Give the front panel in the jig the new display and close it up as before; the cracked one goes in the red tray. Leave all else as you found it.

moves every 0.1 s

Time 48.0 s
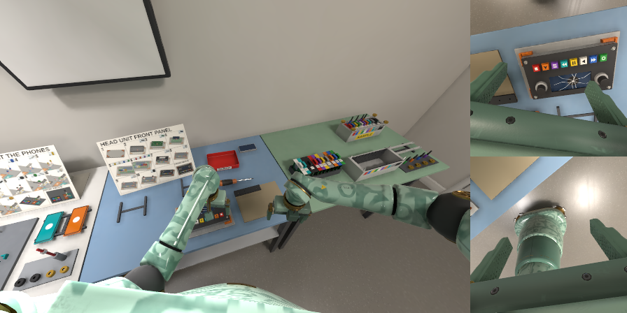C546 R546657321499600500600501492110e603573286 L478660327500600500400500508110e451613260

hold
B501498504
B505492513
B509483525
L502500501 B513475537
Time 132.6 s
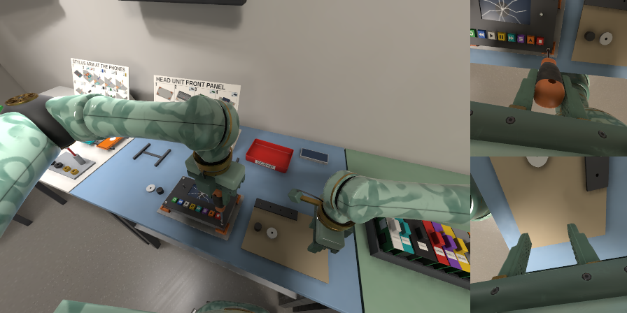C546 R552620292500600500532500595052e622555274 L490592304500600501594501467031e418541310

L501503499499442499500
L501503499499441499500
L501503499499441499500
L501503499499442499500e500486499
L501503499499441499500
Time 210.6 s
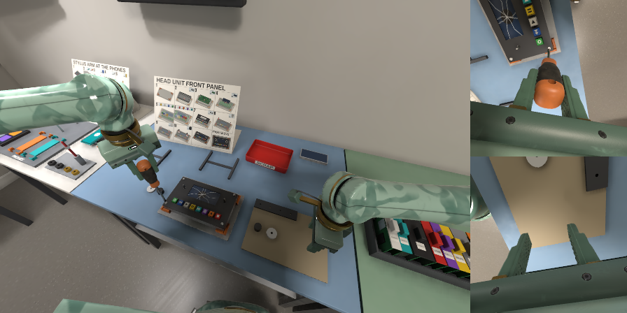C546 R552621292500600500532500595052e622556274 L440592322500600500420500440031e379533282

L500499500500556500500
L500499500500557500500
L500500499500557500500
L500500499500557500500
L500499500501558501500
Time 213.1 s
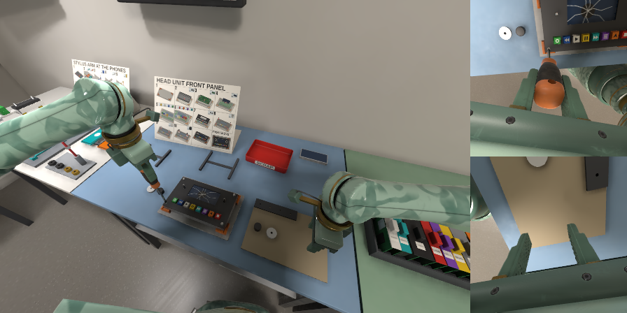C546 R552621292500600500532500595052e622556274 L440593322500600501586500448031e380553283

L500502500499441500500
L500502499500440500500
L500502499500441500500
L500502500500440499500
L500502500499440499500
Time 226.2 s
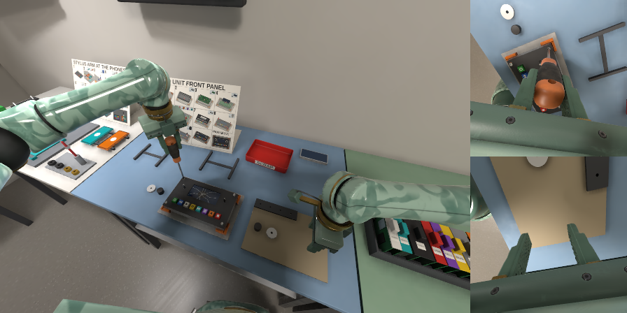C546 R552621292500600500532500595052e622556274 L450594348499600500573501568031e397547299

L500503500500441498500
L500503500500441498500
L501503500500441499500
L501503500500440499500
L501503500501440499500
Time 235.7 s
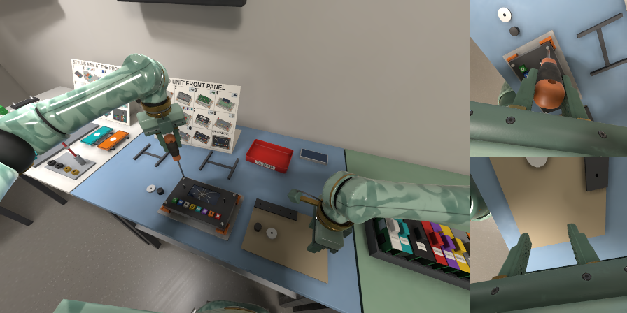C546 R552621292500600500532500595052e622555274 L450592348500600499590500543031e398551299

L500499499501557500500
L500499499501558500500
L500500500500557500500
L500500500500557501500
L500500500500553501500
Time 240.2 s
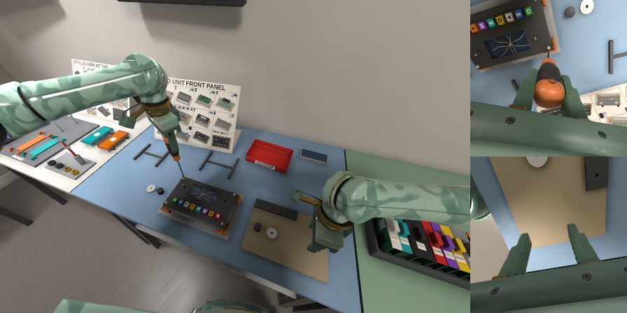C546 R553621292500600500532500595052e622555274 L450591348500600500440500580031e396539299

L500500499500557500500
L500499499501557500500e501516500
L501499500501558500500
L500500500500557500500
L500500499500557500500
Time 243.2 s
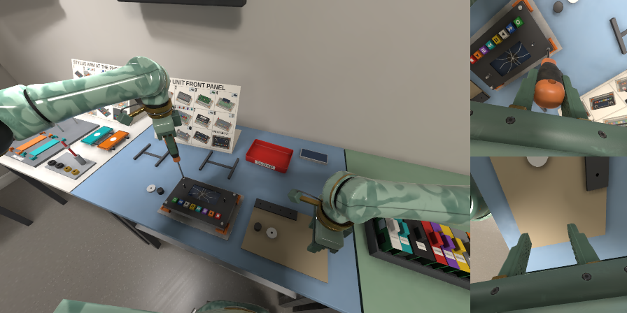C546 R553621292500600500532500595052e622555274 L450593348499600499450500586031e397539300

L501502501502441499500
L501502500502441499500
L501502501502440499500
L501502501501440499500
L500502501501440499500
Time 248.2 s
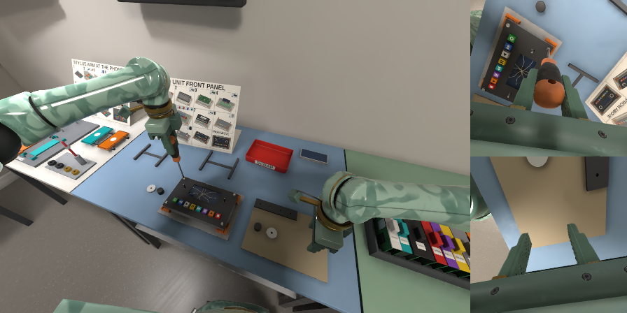C546 R553621292500600500532500595052e622556274 L450593348499600499492501600031e397543300

L501502501501441498500
L501502501501441499500
L501502501501440499500
L501502500502441499500
L501502500502441499500
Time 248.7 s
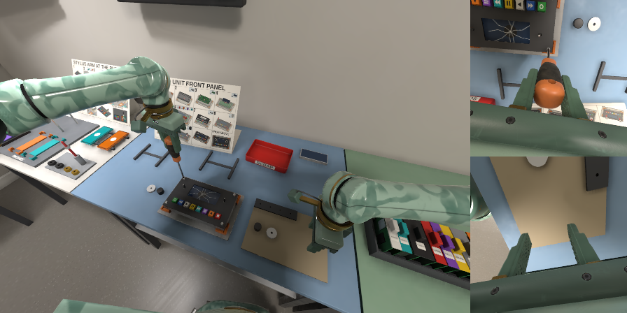C546 R552621292500600500532500595052e622556274 L450593348498600499407499536031e397536300

L500502501501441499500
L500502501501440499500
L500502500501441499500
L500502500502445499500
L500502500501466499500
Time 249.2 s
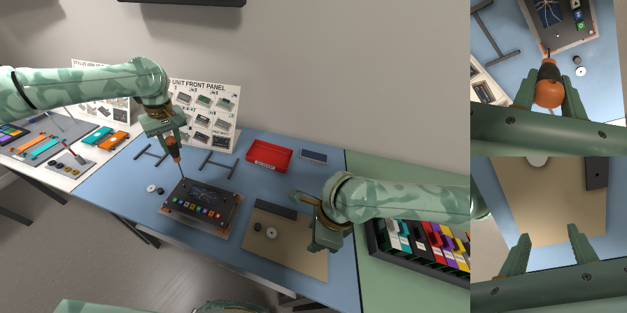C546 R552621292500600500532500595052e622556274 L450593348499600499425499434031e397529300

L500502501501487499500
hold
hold
L500498499501503499500
L499494498501511499500
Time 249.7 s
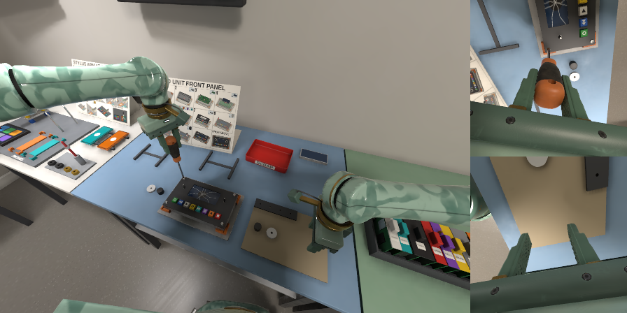C546 R552621292500600500532500595052e622556274 L450593348499600500431499427031e397529299

L500493499501530500500
L500497499500548500500
L500499500500556500500
L500500501500557500500
L500500500500557501500
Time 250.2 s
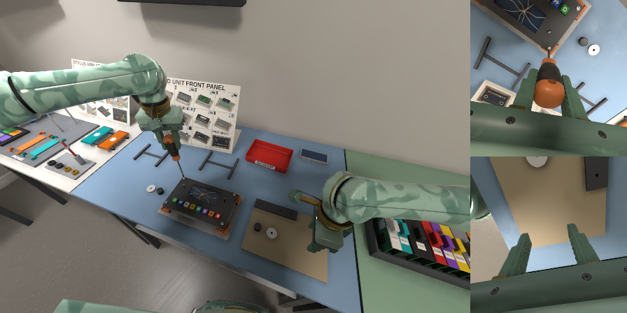C546 R553621292500600500532500595052e622555274 L450591348500600500400500504031e396533299

L500499500500558501500
L501499500501558500500
L501500500500557500500
L500500499500557500500
L500499499500557500500
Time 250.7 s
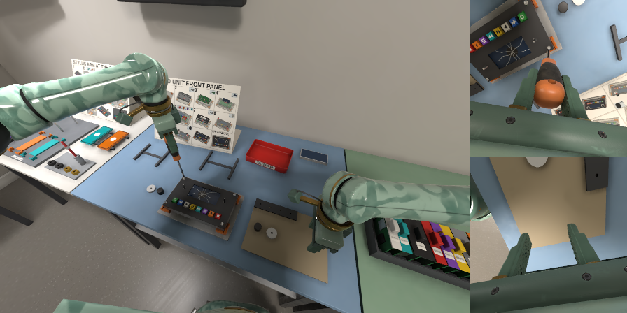C546 R553621292500600500532500595052e622555274 L450591348500600500459500591031e396540299

L500499500501557500500
L501500500501558500500
L500500499500558500500
L500499499500557500500e503516500
L500499500501557500500
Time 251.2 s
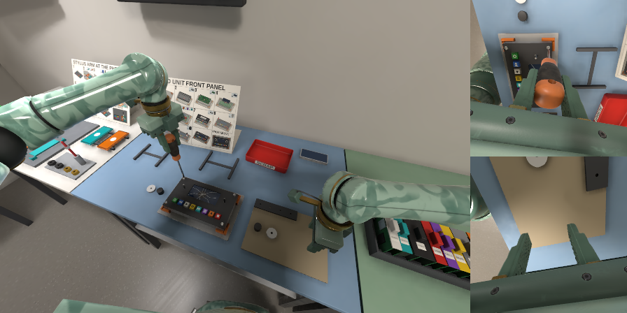C546 R553621292500600500532500595052e622556274 L450591348501600499563500578031e397548299

L500500500501557501500
L500500499500558501500
L500500499500557500500
L500500500500557500500
L500499500500557500500e507517500
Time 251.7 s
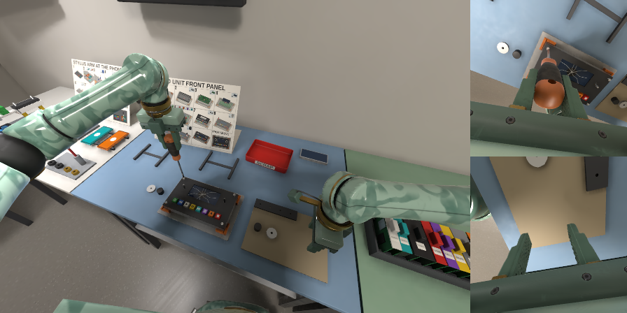C546 R553621292500600500532500595052e622556274 L450591348500600500598500479031e399555299

L500499500500557500500e505512500
L500500500500554500500
L500503499500533500500
L500507499500507500500
L500505500500477500500
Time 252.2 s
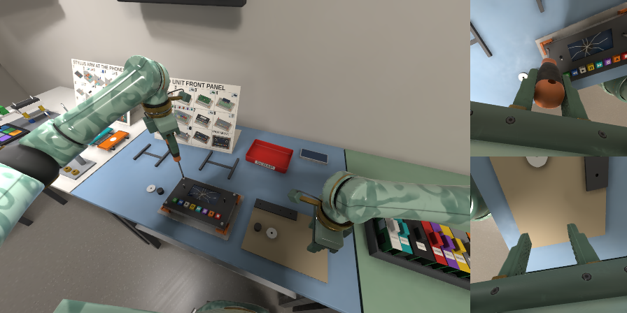C546 R552621292500600500532500595052e622555274 L450593348500600499561500420031e401560299

L501503500501453500500
L501502500501443500500
L501502500500441499500
L500502500500441499500
L501502500500441499500
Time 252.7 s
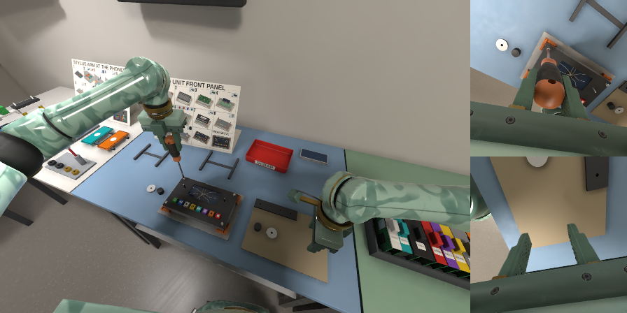C546 R553621292500600500532500595052e622556274 L450593348499600500600501509031e398552300

L501502500500440499500e496493499
L501502500500441499500
L502502500501441499500
L502502500501441499500
L501502500501441498500
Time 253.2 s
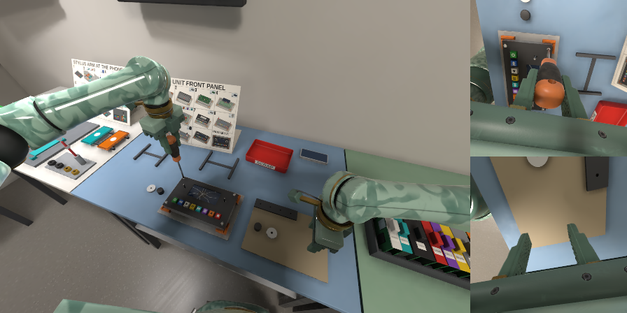C546 R553621292500600500532500595052e622555274 L450593348498600500536501593031e397546300

L501502501501441498500
L501502501501441498500
L501502501501441498500
L501502501501440499500
L501502501502440499500
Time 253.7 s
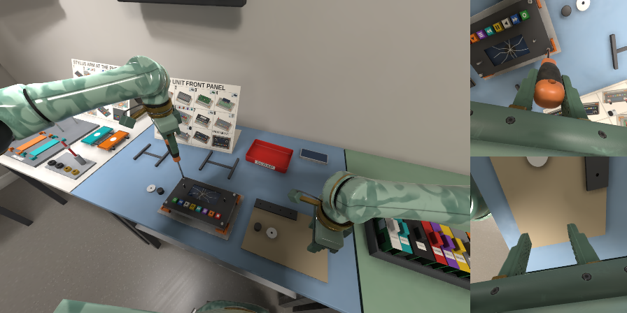C546 R553621292500600500532500595052e622555274 L450593348499600499431500573031e397539300

L501502500502441499500
L500502501502441499500
L500502501501441499500
L500502501501441499500
L501502500502441499500
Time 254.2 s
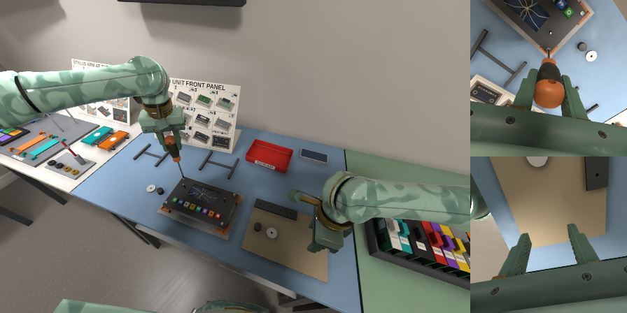C546 R552621292500600500532500595052e622555274 L450593348499600499405499470031e397532300

L501502500502445499500
L500502500501465499500
L500502501501487499500
hold
hold
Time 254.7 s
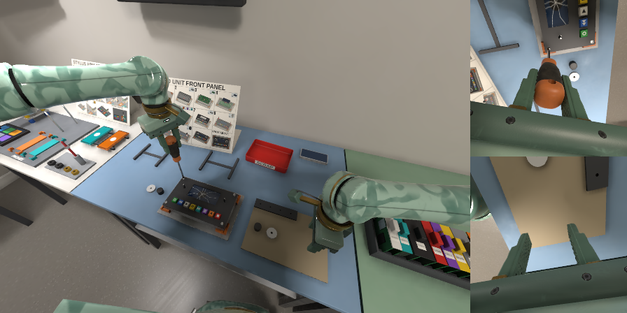C546 R552621292500600500532500595052e622555274 L450592348499600499433499426031e397529299

L500498499501504499500
L499494499501511499500
L499493499501529499500
L500497499500547500500
L501500500500555501500
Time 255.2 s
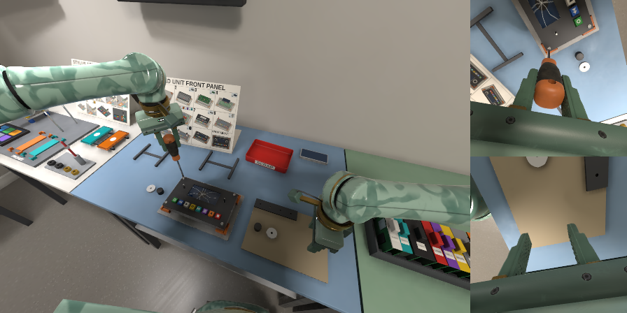C546 R553621292500600500532500595052e622555274 L450591347500600500408500461031e396531299

L500500500500557500500
L500499500500558500500
L500499500500558500500
L500500500501557500500
L500500500501557500500
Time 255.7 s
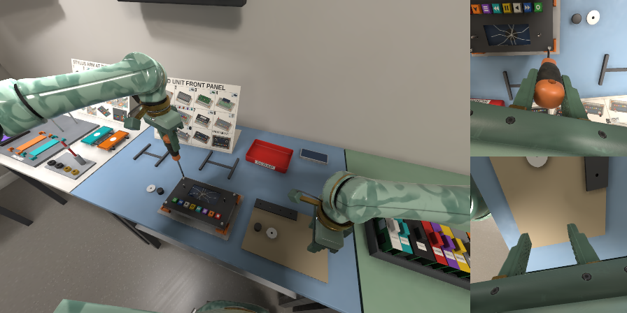C546 R553621292500600500532500595052e622555274 L450591348501600500423500564031e395538299

L500499500501558501500e502516501
L501499500500558501500
L501500499500558500500
L501500499500557500500
L500500499501557500500
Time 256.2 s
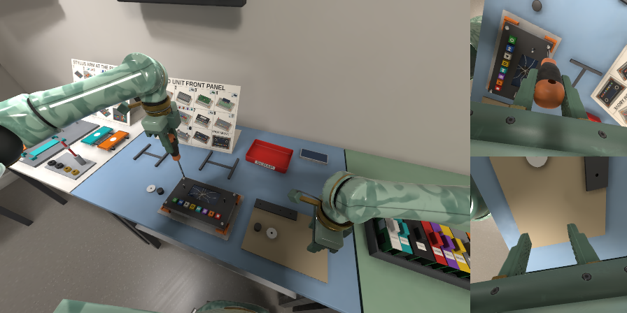C546 R553621292500600500532500595052e622556274 L450591348500600500524500597031e397545299

L500500500501557500500
L500499500500557500500
L500499500500557500500
L500500499501557500500
L500500499501558500500e505517500
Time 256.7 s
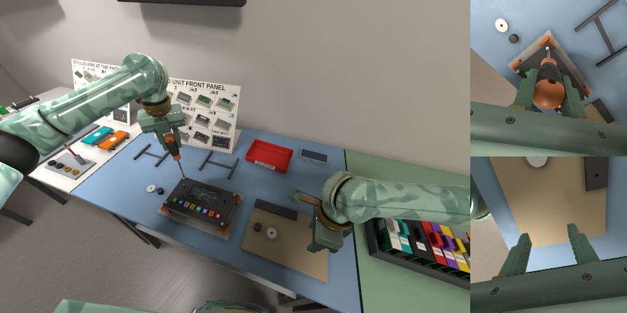C546 R552621292500600500532500595052e622555274 L450591348501600500597500524031e398552299

L500499500500558501500
L500500500500557501500
L500500500500557500500
L499500499500554500500e501504499
L500503499500533500500
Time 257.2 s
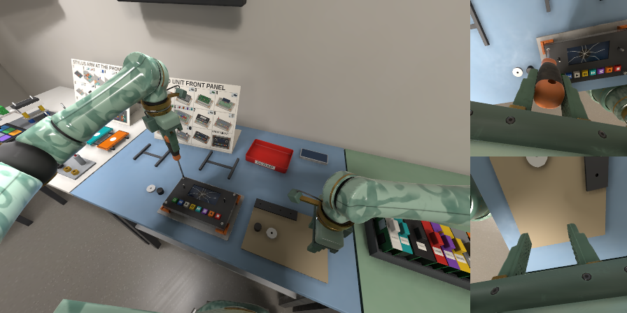C546 R553621292500600500532500595052e622555274 L450591348500600500567500425031e401559299

L500506499
hold
L500502500501500500500
hold
hold
L501502500500476500500
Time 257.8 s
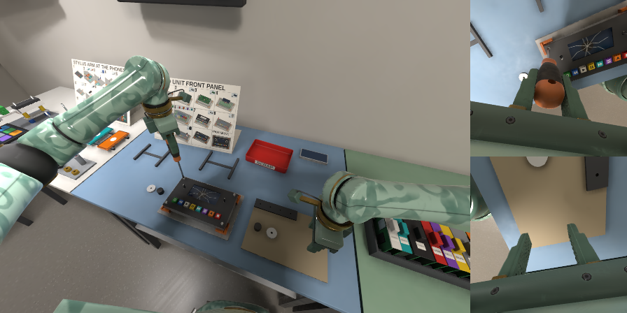C546 R552621292500600500532500595052e622556274 L450593348500600499558500419031e401560299

L501503500500453500500
L500502500501445499500
L500502500501445499500
L501502500500445499500
L501502500500444499500
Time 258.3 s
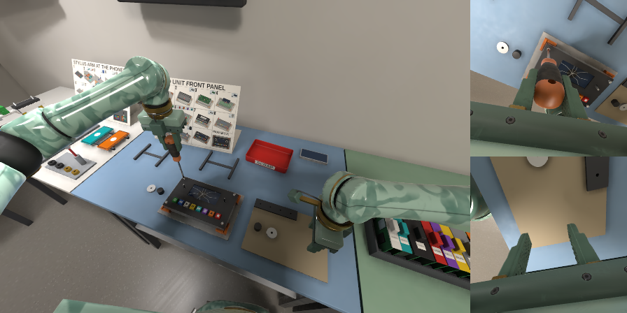C546 R553621292500600500532500595052e622556274 L450593348499600500600501502031e398552300

L501502500500444499500
L501502500500444499500
L502502500500445499500
L502502500501445499500
L501502500501445498500
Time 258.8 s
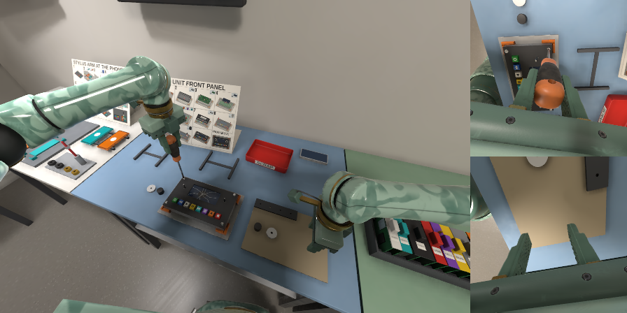C546 R553621292500600500532500595052e622556274 L450593348498600499548501588031e397545300

L501502501501444498500
L501502501501444498500
L502502501501444498500
L501502501501445498500
L501502501501445498500
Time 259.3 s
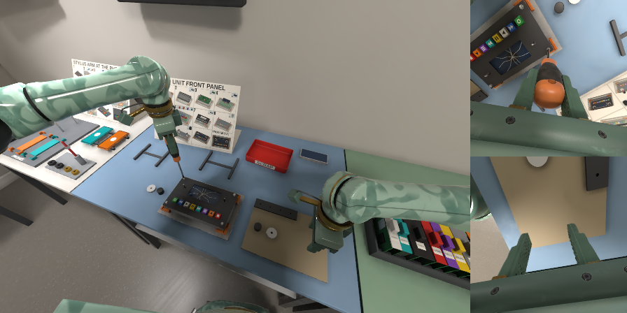C546 R553621292500600500532500595052e622556274 L450593348499600499448500586031e397538300

L501502501502444499500
L501502501502444499500
L501502501502444499500
L500502501501444499500
L500502500501445499500
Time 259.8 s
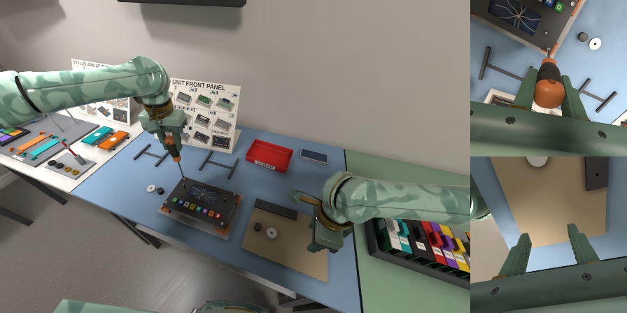C546 R552621292500600500532500595052e622556274 L450593348499600499400499497031e397532300

L500502500501445499500
L500502500501444499500
L500502500501444499500
L501502500501445499500
L501503500501448500500
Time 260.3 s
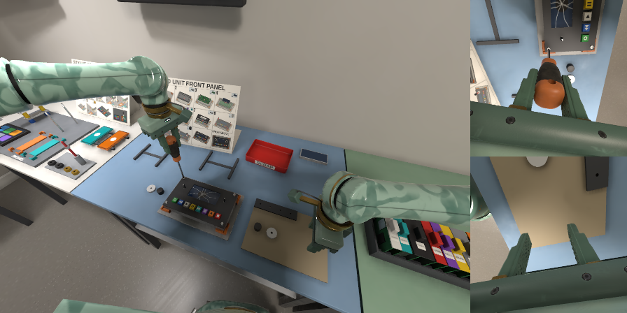C546 R553621292500600500532500595052e622556274 L450593348499600500451499413031e398526299

L501503500500467500500
L500503500500489499500
hold
hold
L500494500501503499500
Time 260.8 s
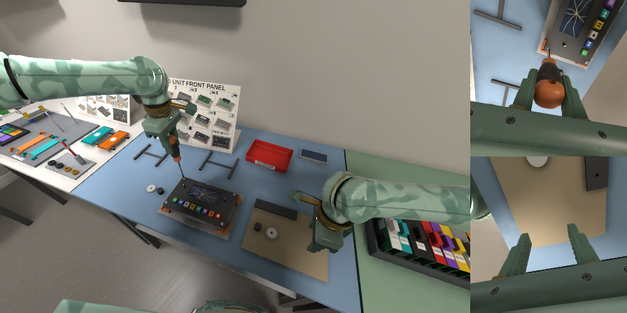C546 R553621292500600500532500595052e622556274 L450593348499600500478499402031e399524299

L501485499500506499500
L503475494500505499500
L504473490
L503483492
hold
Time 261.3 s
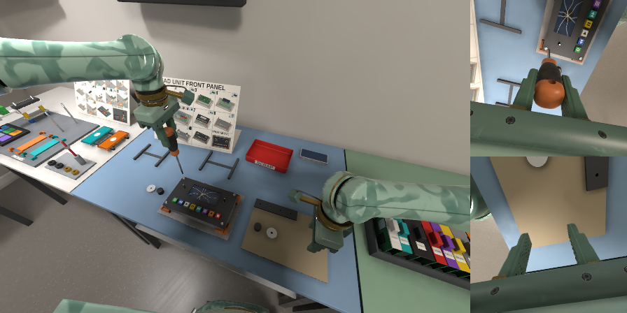C546 R552621292500600500532500595052e622555274 L451582345500600500472500404031e397519297

L500500500
hold
B500500501
B503501509
B508503523
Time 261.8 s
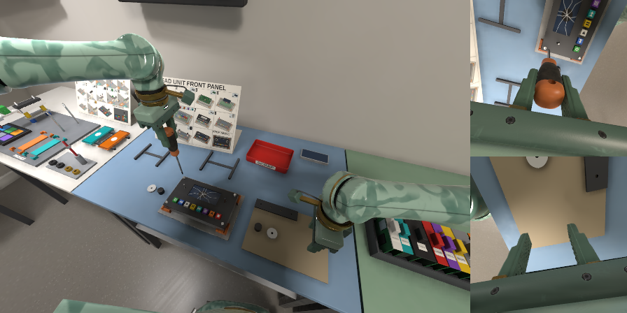C546 R552621292500600500532500595052e621556275 L451582345500600500472500404031e397519298

B514505537
B518507549
B520509558
B521510561
B521509559
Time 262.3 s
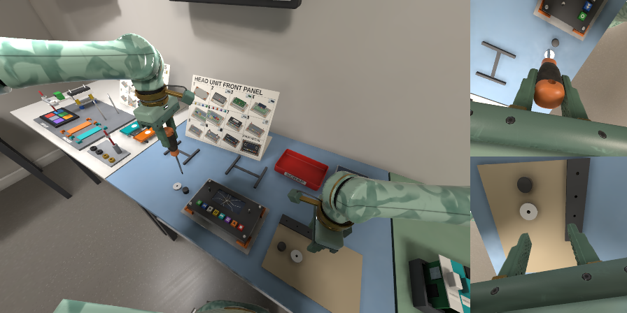C546 R552621292500600500532500595052e622555274 L451583345500600500472500404031e397519297

B519508554
B516507544
B511505530
B505502514
hold
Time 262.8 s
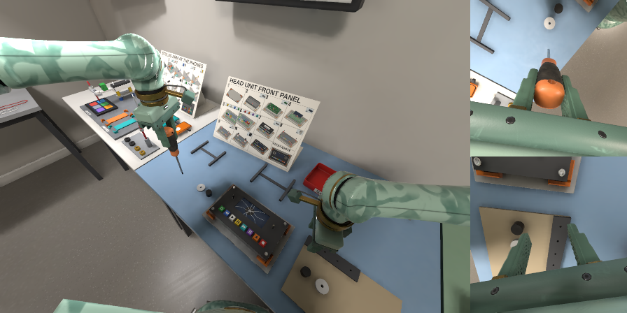C546 R553621292501600499532500595052e622555274 L451583345500600500472500404031e398519296

hold
hold
hold
hold
hold
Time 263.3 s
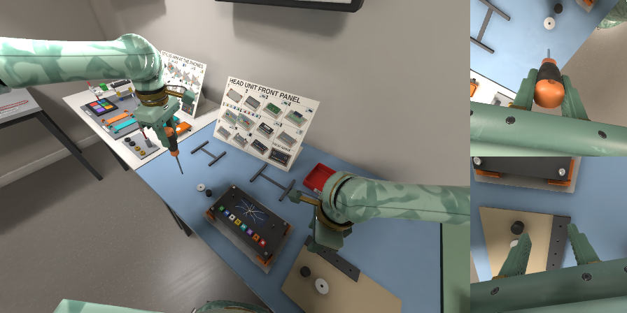C546 R553621292500600500532500595052e622555274 L451583345500600500472500404031e398519297

R479500506500504500505
R457500512500509500510
R448500515500510500500
R449500515501510500505
R450500513501510500500
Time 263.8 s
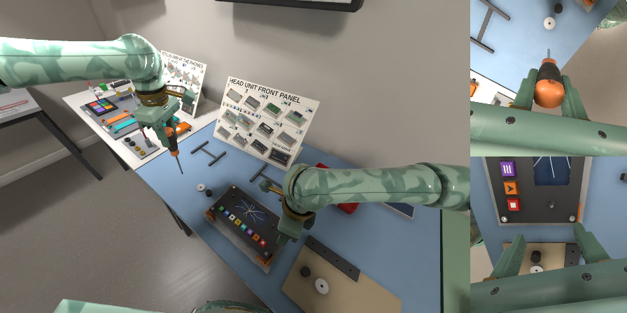C546 R532622298501600500545500589067e603557290 L451583345500600500472500404031e398519297

R450500513500510501505
R449500515501510501500
R452501514501510501500
R465508509501508501500
R479515505501505501500e479515501
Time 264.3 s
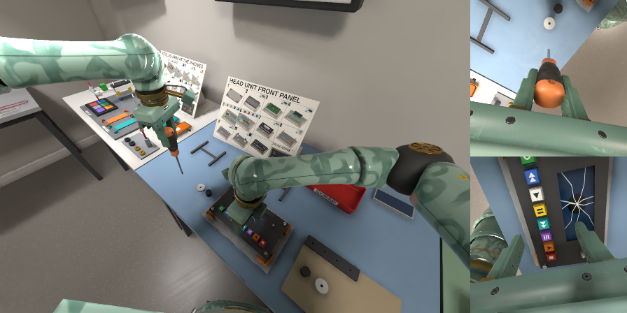C546 R507623304501600500561500579072e579558300 L451583345500600500472500404031e398519297

R491511503
R497504501
hold
R500499499500500500500
hold
